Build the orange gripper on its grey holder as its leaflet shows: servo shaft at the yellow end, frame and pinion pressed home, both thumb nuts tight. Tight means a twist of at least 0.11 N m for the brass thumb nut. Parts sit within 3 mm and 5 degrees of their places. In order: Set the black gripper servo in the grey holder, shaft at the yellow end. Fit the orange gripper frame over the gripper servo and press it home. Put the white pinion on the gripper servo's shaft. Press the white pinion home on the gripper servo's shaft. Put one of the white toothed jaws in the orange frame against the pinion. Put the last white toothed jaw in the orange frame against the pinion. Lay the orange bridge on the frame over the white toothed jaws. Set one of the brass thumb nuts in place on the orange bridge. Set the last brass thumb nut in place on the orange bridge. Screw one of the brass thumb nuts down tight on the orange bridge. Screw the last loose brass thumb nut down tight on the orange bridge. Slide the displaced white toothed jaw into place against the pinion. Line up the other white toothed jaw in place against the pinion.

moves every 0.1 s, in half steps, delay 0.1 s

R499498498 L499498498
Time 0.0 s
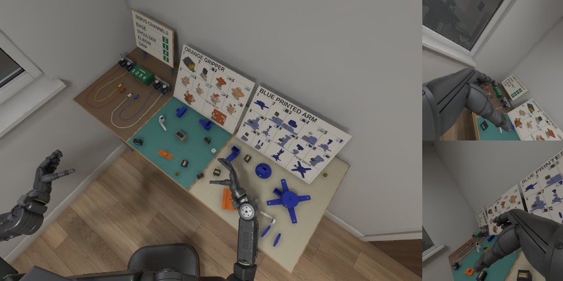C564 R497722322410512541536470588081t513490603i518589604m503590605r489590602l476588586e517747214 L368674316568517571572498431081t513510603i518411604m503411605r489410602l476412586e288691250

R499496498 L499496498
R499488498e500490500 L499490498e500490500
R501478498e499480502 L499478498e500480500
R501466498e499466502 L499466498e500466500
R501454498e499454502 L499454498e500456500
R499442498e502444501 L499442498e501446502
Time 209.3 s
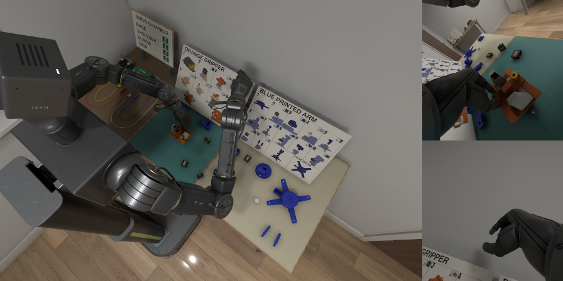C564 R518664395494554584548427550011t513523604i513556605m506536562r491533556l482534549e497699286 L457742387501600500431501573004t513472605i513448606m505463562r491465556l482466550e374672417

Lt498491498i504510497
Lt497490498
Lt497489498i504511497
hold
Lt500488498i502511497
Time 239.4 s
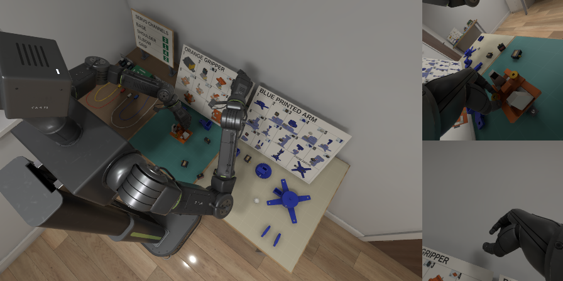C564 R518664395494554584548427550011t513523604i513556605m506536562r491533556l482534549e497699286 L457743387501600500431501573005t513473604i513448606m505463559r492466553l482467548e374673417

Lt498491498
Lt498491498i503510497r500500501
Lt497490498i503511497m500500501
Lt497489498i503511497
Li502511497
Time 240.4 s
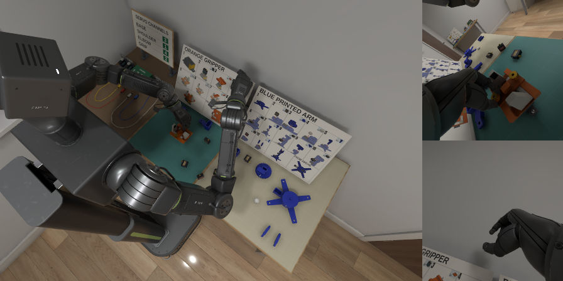C564 R518664395494554584548427550011t513523604i513556605m506536562r491533556l482534549e497699286 L457743387501600500431501573000t504470605i522452606m505463561r492466554l482467549e374673417

Lt498504500i500496500
Lt505506500i495494500
Lt511506500i490494500
Lt512505500i489496500
Lt508500499i493501500
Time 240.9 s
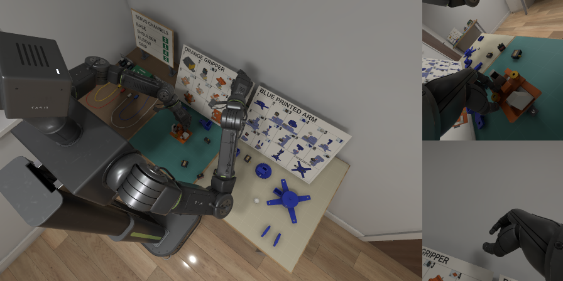C564 R518664395494554584548427550011t513523604i513556605m506536562r491533556l482534549e497699286 L457743387501600500431501573010t508476605i518445606m505463561r492466554l482467549e374673417

Lt504494499i498507499
Lt501489498i501511498
Lt499489498i502511498
hold
Lt498492498i502510497
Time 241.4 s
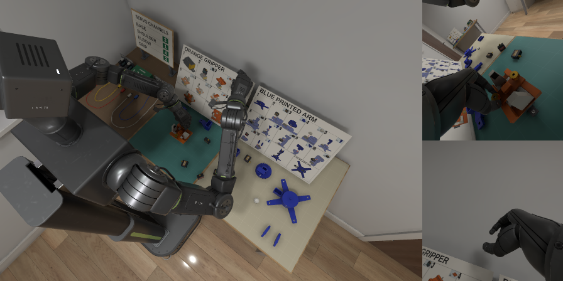C564 R518664395494554584548427550011t513523604i513556605m506536562r491533556l482534549e497699286 L457743387501600500431501573005t513473604i513448606m506463561r492466554l482467549e374673417

Lt498491498
Lt498490498i503511497
Lt497490498i503511497
Lt498489498i503511497
Lt499489498i502511497
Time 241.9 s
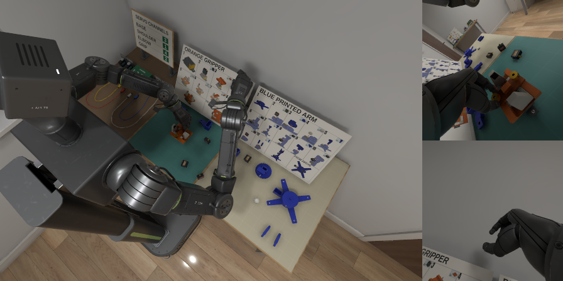C564 R518664395494554584548427550011t513523604i513556605m506536562r491533556l482534549e497699286 L457743387501600500431501573003t508472605i517450606m505463561r492466554l482467549e374673417

Lt500489498i501511497
Lt497498500i503503500
Lt496500500i503500500
Lt495502500i504498500
Lt498502499i502497499
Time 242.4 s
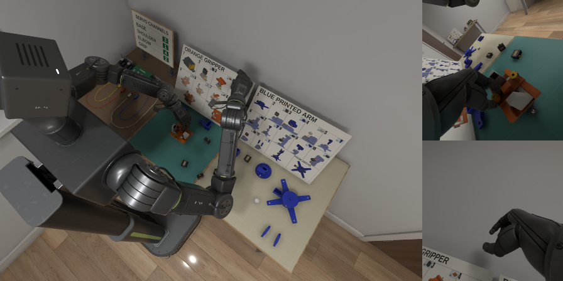C564 R518664395494554584548427550011t513523604i513556605m506536562r491533556l482534549e497699286 L457743387501600500431501573001t502471605i523452606m505463561r492466554l482467549e374673417

Lt503505500i498495500
Lt509506500i492494500
Lt512506500i488495500
Lt510502500i491499500
Lt506497499i496504499
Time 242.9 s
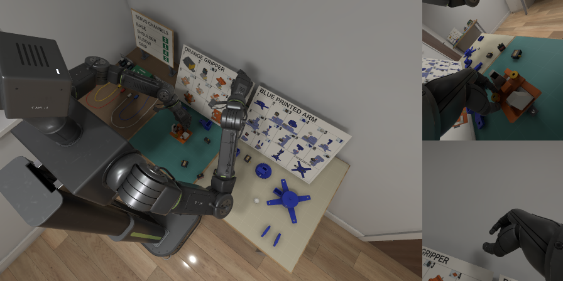C564 R518664395494554584548427550011t513523604i513556605m506536562r491533556l482534549e497699286 L457743387501600500431501573011t510477604i515445606m505463561r492466554l482467549e374673417

Lt502491498i500510498
Lt500488498i501512498
Lt498491498
Li502510497
Lt498491498
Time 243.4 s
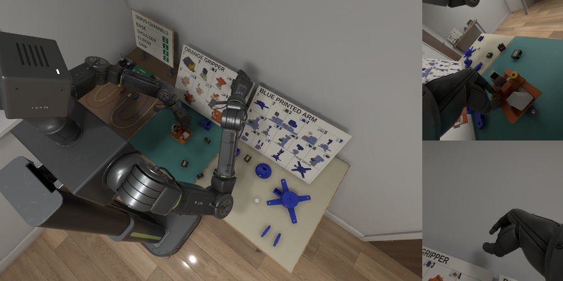C564 R518664395494554584548427550011t513523604i513556605m506536562r491533556l482534549e497699286 L457743387501600500431501573005t513473604i513448606m506463561r492466554l482467549e374673417

Lt497491498i503510497
Lt497490498i504511497
Lt497489498i504511497
Lt498489498i503511497
Lt500489498i501511497
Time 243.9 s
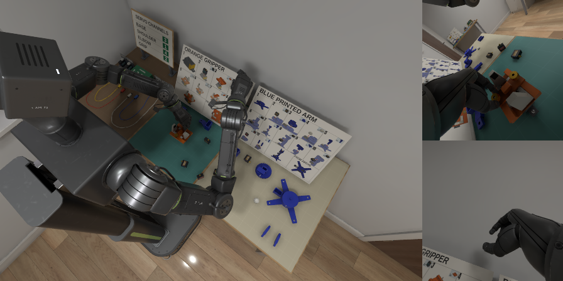C564 R518664395494554584548427550011t513523604i513556605m506536562r491533556l482534549e497699286 L457743387501600500431501573003t507472605i518450606m505463561r492466554l482467549e374673417

Lt501489498i500511497
Lt497499500i503502500
Lt495501500i504499500
Lt496502500i504498500
Lt500505499i500496499
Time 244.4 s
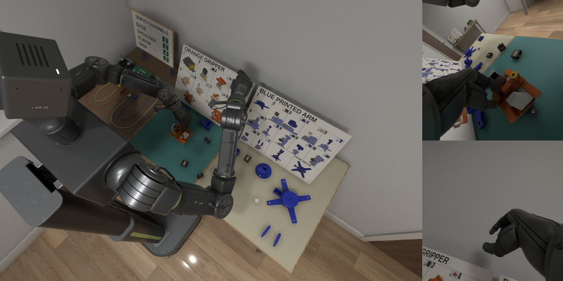C564 R518664395494554584548427550011t513523604i513556605m506536562r491533556l482534549e497699286 L457743387501600500431501573001t501470605i524451606m505463561r492466554l482467549e374673417

Lt507506500i494494500
Lt511506500i489494500
Lt511505500i489496500
Lt507499499i494502499
Lt504493499i499507499
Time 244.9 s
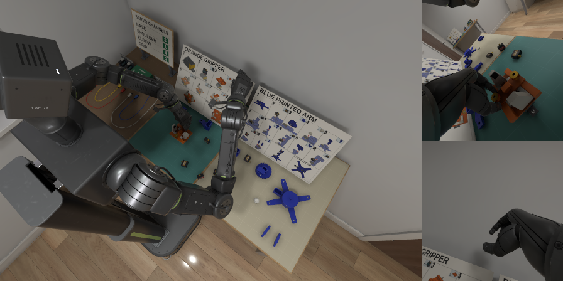C564 R518664395494554584548427550011t513523604i513556605m506536562r491533556l482534549e497699286 L457743387501600500431501573011t512477604i513445606m506463561r492466554l482467549e374673417

Lt501488498i501512498
Lt499490498i502511498
Lt498492498
Lt497491498i502510497
Li502510497
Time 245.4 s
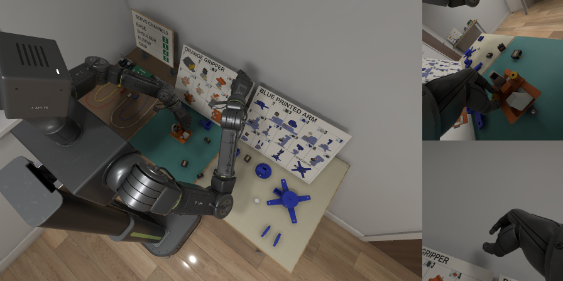C564 R518664395494554584548427550011t513523604i513556605m506536562r491533556l482534549e497699286 L457743387501600500431501573005t512473604i514448606m506463561r492466554l482467549e374673417

Lt497490498i503511497
Li504511497
Lt497489498
Lt499488498i502511497
Lt499488498i500511497
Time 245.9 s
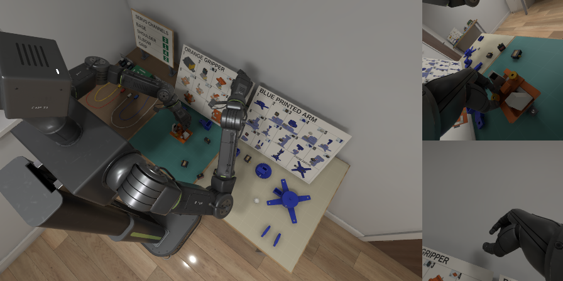C564 R518664395494554584548427550011t513523604i513556605m506536562r491533556l482534549e497699286 L457743387501600500431501573002t508472605i519451606m505463561r492466554l482467549e374673417

Lt496497499i503502499
Lt494500499i504499499
Lt494501499i505498500
Lt497503499i501496500
Lt504506500i496494500
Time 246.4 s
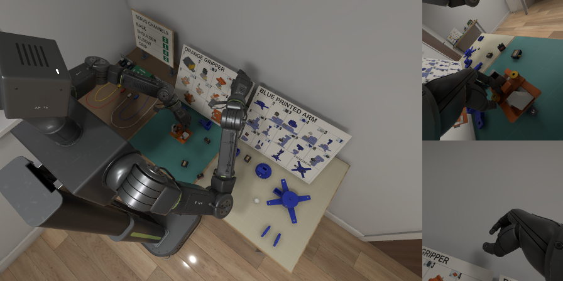C564 R518664396494554584548427550011t513523604i513556605m506536562r491533556l482534549e497699286 L457743387501600500431501573001t501471604i525451606m505463561r492466554l482467549e374673417

Lt510507500i490494500
Lt512506500i489495500
Lt509501500i492500500
Lt505495499i497505499
Lt502490498i501511498
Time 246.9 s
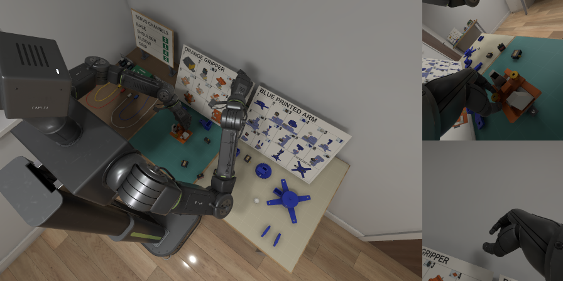C564 R518664395494554584548427550011t513523604i513556605m506536562r491533556l482534549e497699286 L457743387501600500431501573011t513477604i513445606m506463561r492466554l482467549e374673417

Lt500488498i501512498
Lt498491498i501510498
hold
Lt498492498i502510497
Lt498491498
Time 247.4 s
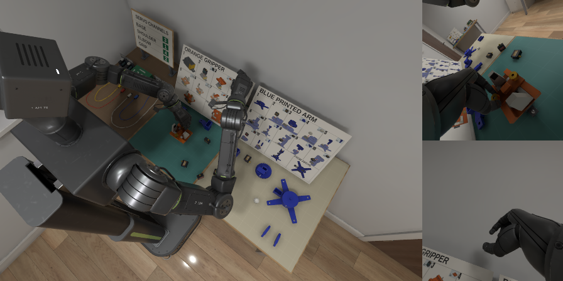C564 R518664395494554584548427550011t513523604i513556605m506536562r491533556l482534549e497699286 L457743387501600500431501573005t512473604i513448606m506463561r492466554l482467549e374673417

Li503510497
hold
Lt498490498i503510497
hold
Li501510497
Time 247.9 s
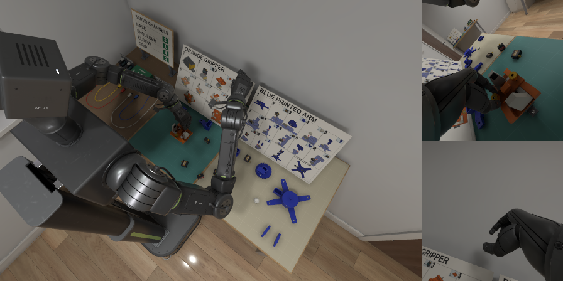C564 R518664395494554584548427550011t513523604i513556605m506536562r491533556l482534549e497699286 L457743387501600500431501573004t511472605i516449606m505463561r492466554l482467549e374673417

Lt496501500i502499500
Lt495504500i503497500
Lt496504499i502496499
Lt500504499i499497499
Lt504503499i495497500
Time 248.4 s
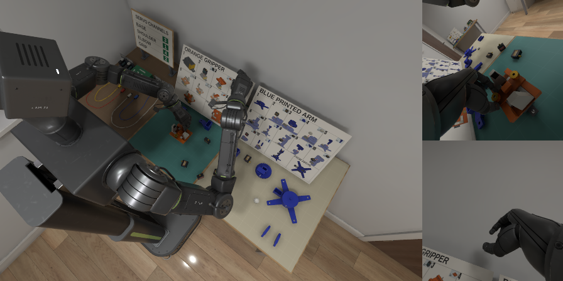C564 R518664395494554584548427550011t513523604i513556605m506536562r491533556l482534549e497699286 L457743387501600500431501573008t506475605i519446606m505463561r492466554l482467549e374673417

Lt507502500i494498501
Lt506500500i495500500
Lt504496500i498505500
Lt501491499i500509499
Lt501488498i502512498
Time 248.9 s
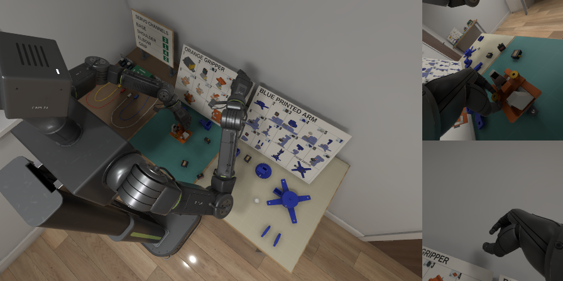C564 R518664395494554584548427550011t513523604i513556605m506536562r491533556l482534549e497699286 L457743387501600500431501573009t513476604i513446606m506463561r492466554l482467549e374673417

Lt498491498i502511497
hold
hold
hold
Lt498491498
Li502510497
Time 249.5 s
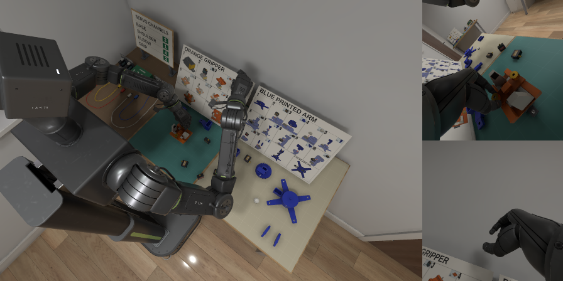C564 R518664395494554584548427550011t513523604i513556605m506536562r491533556l482534549e497699286 L457743387501600500431501573005t513473604i513448606m506463561r492466554l482467549e374673417

hold
hold
Lt499491497
Lt501493498i501508498
Lt499498499i501503499
Lt498504500i501497500
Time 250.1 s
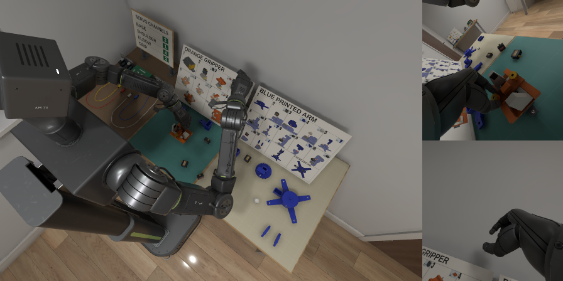C564 R518664395494554584548427550011t513523604i513556605m506536562r491533556l482534549e497699286 L457743387501600500431501573004t511472604i515448606m505463561r492466554l482467549e374673417

Lt498505500i501496500
Lt499504500
Lt501503500i499498500
Lt503501500i498499500
hold
Lt500499500i500500499
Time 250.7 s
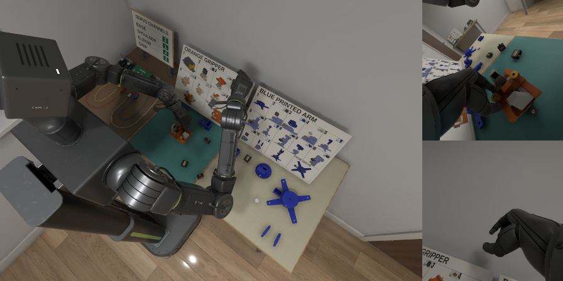C564 R518664395494554584548427550011t513523604i513556605m506536562r491533556l482534549e497699286 L457743387501600500431501573012t511478605i514444606m505463561r492466554l482467549e374673417

Lt501500500i499500499m500500502r500500501l500500501
hold
L499500498500498500500t501500500
L499498498500488500500
L499498498499474502500
L501498498499460502500
L501498498499452502500
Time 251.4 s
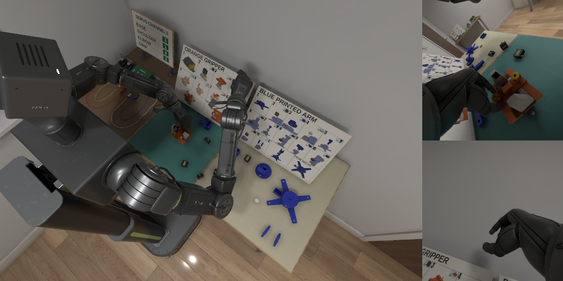C564 R518664395494554584548427550011t513523604i513556605m506536562r491533556l482534549e497699286 L457743387501600500426500567012t512478605i513444605m506463563r492466555l482467550e373673417

L501496498500456500500
L499496498500466500500
L499496498500478500500
L499498498
hold
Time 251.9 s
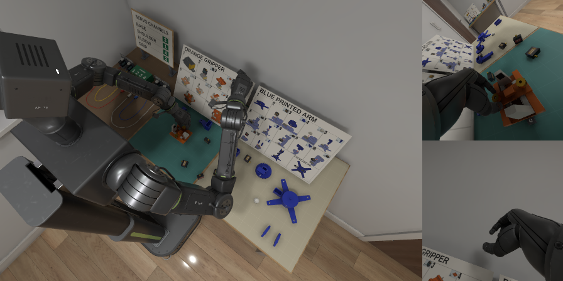C564 R518664395494554584548427550011t513523604i513556605m506536562r491533556l482534549e497699286 L457742387500600500412500547012t512478605i513444605m506463563r492466555l482467550e370674416

hold
hold
hold
hold
hold
L498500499
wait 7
Lt500495500i500504500
hold
Lt500495500i500505500
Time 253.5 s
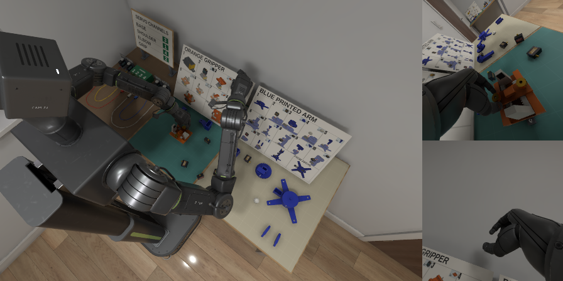C564 R518664395494554584548427550011t513523604i513556605m506536562r491533556l482534549e497699286 L457742387500600500411500546009t513476605i513446605m506463563r492466555l482467550e370674416

Lt500499500i500505500
L498498499500502500500t500496499i500503499
Lt501491497i501508497m500500498r500500499l500500499
Lt501486495i502512495m500500497r500500497l501500498
Li502513495
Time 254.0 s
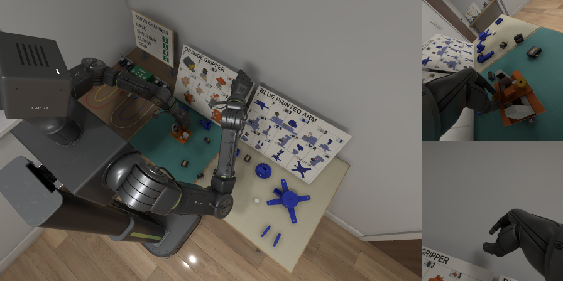C564 R518664395494554584548427550011t513523604i513556605m506536562r491533556l482534549e497699286 L457742387500600500411500546006t512474605i513448605m506463562r492466555l482467550e370674416

Lt501491498i501508498m500500497l501500498
Lt501495499i501504499m500500497r500500498l500500498
L499498498500502500500t500493498i501506498r500500498l500500498
L501498498500512500500t501487495i502513495m500500497r500500498l500500498
L501498498500526500500t502481493i503519493r500500498l500500498
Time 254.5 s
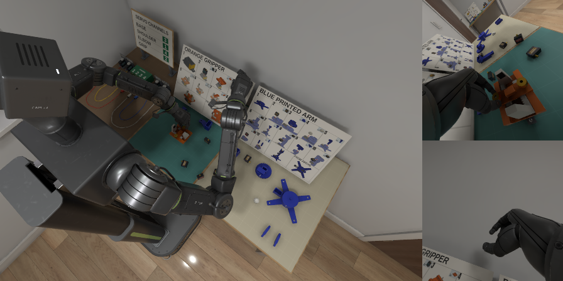C564 R518664395494554584548427550011t513523604i513556605m506536562r491533556l482534549e497699286 L457742387500600500411500547005t513473604i513448605m506463558r492466551l482467547e370674416

L501498498500546500500i503518493m500500498r500500498
L501498498500562500500i503518493m500500498l500499498
L501498498500578500500t501482493m500500498r500499498
L501498496500590500500t500482493m500500498
L503498497500598500500e574498488
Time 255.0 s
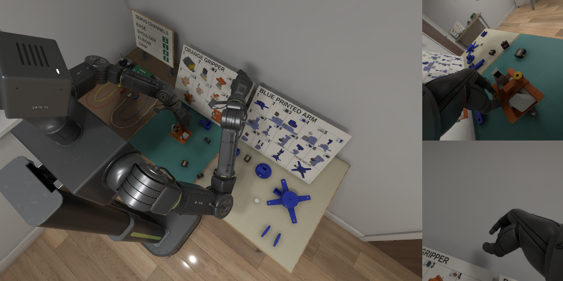C564 R518664396494554584548427550011t513523604i513556605m506536562r491533556l482534549e497699286 L457742387499600501430499571004t514472604i513449605m506463554r492466549l482466544e375672417

L502498499498596499500t499480492i504521491r499499499l500499499
L502498499498570499500t499477490i505523489
L501498498498540499500t498473487i505527486
Lt498470485i506530483r500499500
Lt498467482i507533480
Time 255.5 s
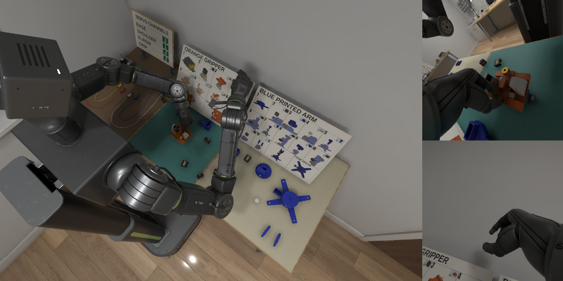C564 R518664395494554584548427550011t513523604i513556605m506536562r491533556l482534549e497699286 L458743387500600500477500597003t517471604i513449605m506463553r491465547l482465543e387672415

Lt499464479i508536476
Lt499463478i508537475
Lt499471485i506530483
Lt499490496i502511496
Lt500501500i500499500
Lt500501500
Lt499502500i500498500
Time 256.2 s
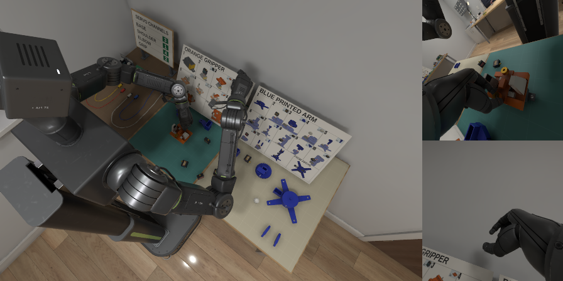C564 R518664395494554584548427550011t513523604i513556605m506536562r491533556l482534549e497699286 L458742387500600500479500598004t518472604i513448605m506463553r492464547l482465543e388672415

Lt499502500i500498500
Lt498506500i500495500m500500501r500501501l500501501
Lt497506500m500501504r500501504
Lt497504500i500497500m500500505r500501503l500502504
Lt497502500m500500505r500502503l500501503
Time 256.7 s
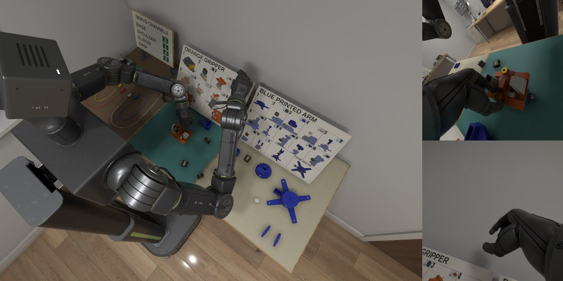C564 R518664395494554584548427550011t513523604i513556605m506536562r491533556l482534549e497699286 L458742387500600500479500598013t515479604i513442605m506463556r492465550l482466544e388672415

Lm499500505r500501504l501502503
Ll501501502
Lr500499503l501501502
Lm500500502r500500502
Ll500500501
hold
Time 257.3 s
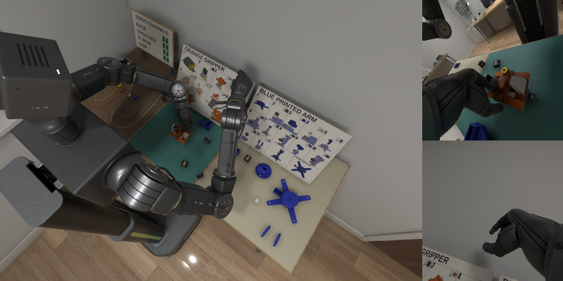C564 R518664395494554584548427550011t513523604i513556605m506536562r491533556l482534549e497699286 L458742387500600500479500598015t513480604i513442605m505464562r492466555l482468549e388672415

Ll500500501
Lt500498500i500502500l500499501
L498498499501490498500t500491498i501509498m500500499
L498498499501476498500t500499500i500501500m500499500
L496498499501454498500t500489497i501510497m500500499r500500499
L494498498500438500500t502479492i503520492m500500497r500500498l500500498
L494498498500426500500t503473489i504526488r500500497l501500498e446492513
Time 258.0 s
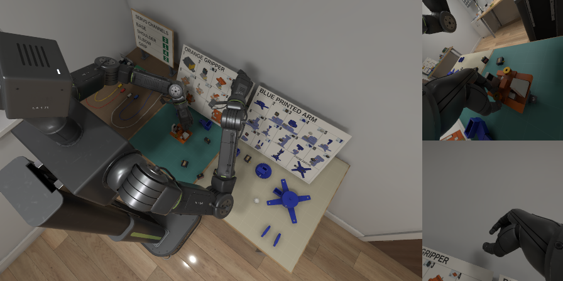C564 R518664395494554584548427550011t513523604i513556605m506536562r491533556l482534549e497699286 L458742387500600501465499594005t513473603i514448604m505463562r492466555l482467550e385672415

L493498496500422500500t502484494i502516493m500500497
L491498495500428500500t503494499i501508498m500500497r500500498l501499498
L489498495499440498500t503502501i500501500r500500498
L489498495499456498500t504506502i500497501m500500497r500500498l500500498
L490498493499470498500t504506502i500497501r500500498l500500498
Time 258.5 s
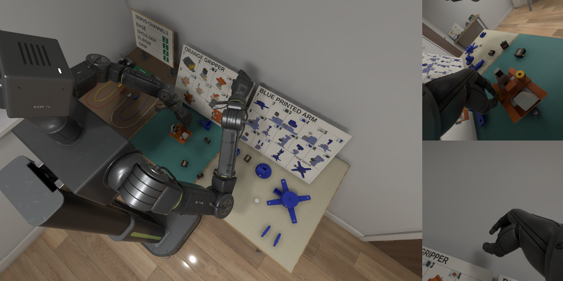C564 R518664396494554584548427550011t513523604i513556605m506536562r491533556l482534549e497699286 L458742388500600501426499567000t508467601i514452603m505463557r492466551l483466546e375671418

L492500493498482499500t505503502i500500501m500499499r500499499
Lt504501501i500500501m500500501
Lt502499500m500500502r500499501l500500501
L499500498t502499500i500501500m500500503r500500502l500500502
Lt502500500m500500503
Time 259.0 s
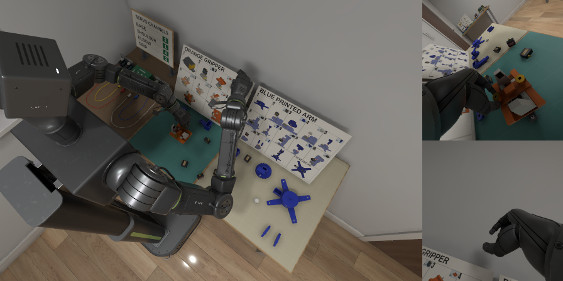C564 R518664396494554584548427550011t513523604i513556605m506536562r491533556l482534549e497699286 L457742387500600500419500558005t510473604i513448605m505463557r492466550l482466545e372671418

Li500501500r500500502l500500502
Lm500500502
Lr500500502
Ll500501501
Lm500500501
Li500500499
hold
hold
hold
L497500497l501500501
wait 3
